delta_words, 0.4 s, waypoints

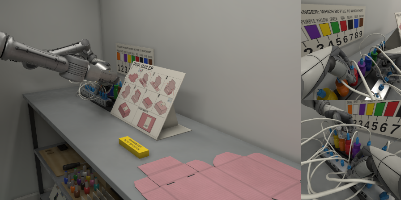R -310 456 1723, -46 84 29, 54 1 84, 0, tips 18 40 123, 19 61 123, 7 48 67, -11 46 60. L -285 396 1849, 14 86 -50, -98 6 -17, 0, tips 18 -39 122, 19 -61 123, 7 -49 68, -11 -46 60. Base. Camera 1361, 0 28 96, 100 1 0

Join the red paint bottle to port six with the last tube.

R up 1 away 2 tipaway 0t504532482i507471479m500500500r500500501 L right 2 up 12 near 2 tipaway 0t501485494i502512494m500500499r500499499 B500500500
